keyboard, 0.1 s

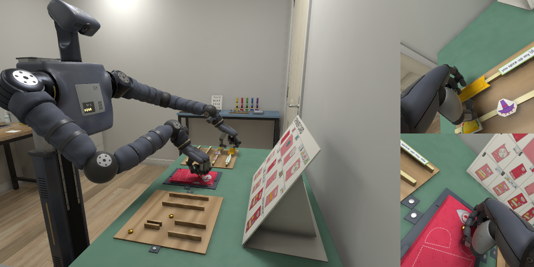R -7 399 879, 0 100 0, 97 0 -24, 0, tips 17 38 107, 19 52 108, 6 43 74, -10 40 66, -21 39 60. L 150 384 1183, 2 100 -1, -97 2 25, 19, tips 17 -24 106, 17 -71 107, 6 -43 74, -10 -41 66, -22 -39 60. Camera 412, 0 24 97, 100 2 0

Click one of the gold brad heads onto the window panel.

R> thumb 0 2 0
